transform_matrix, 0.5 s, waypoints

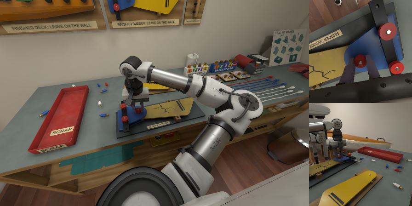R 608 -45 75, 0 0 -100, 18 98 0, 27. Base. Camera 248 -23 474, 68 -20 -71, -29 -96 0
matrix: -0.984 0.178 0.000 0.608 0.178 0.984 0.002 -0.045 0.001 0.002 -1.000 0.075; gripper: 0.027
base: 0.000 0.000 0.000

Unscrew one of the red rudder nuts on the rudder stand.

matrix: -0.571 -0.821 -0.001 0.608 -0.821 0.571 0.001 -0.045 -0.001 0.002 -1.000 0.076; gripper: 0.000
